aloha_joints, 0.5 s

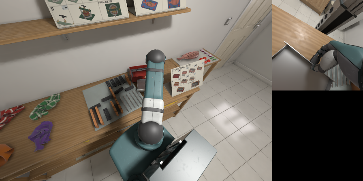R joints 45 58 91 47 171, 406 -355 66, 32 -19 -93, -74 56 -37, 32, tips 14 23 124, 21 70 125, 5 71 125. Torso joints 793. Base. Head -38 53. Camera -1 127 896, 47 -37 -80, -62 -79 0
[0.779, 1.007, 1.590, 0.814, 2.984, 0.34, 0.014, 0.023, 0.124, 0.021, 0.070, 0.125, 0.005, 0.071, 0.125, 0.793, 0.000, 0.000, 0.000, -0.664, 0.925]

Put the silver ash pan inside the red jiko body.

[0.800, 1.029, 1.531, 0.841, 2.854, 0.18, 0.015, 0.044, 0.118, 0.020, 0.057, 0.122, 0.004, 0.064, 0.123, 0.793, 0.000, 0.000, 0.000, -0.664, 0.924]
